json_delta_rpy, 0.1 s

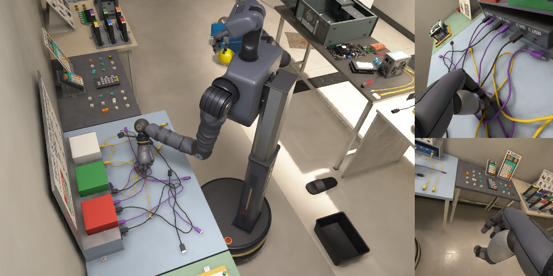R 367 -398 294, -9 18 -98, 90 43 0, 16, tips 15 25 125, 15 69 126, 7 43 74, -10 40 66, -22 39 60. L 377 353 28, 7 8 -99, 72 -69 -1, 0, tips 12 -43 125, 17 -51 125, 6 -45 63, -10 -43 56, -22 -42 51. Base. Camera -358 1142 1423, 30 -60 -74, -87 -49 5

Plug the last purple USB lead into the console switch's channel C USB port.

{"right": {"grip": 0.16}, "left": {"position": {"x": 1.4, "y": 1.8, "z": 1.5}, "rotation": {"roll": 0.1, "pitch": -0.2, "yaw": 0.7}}}
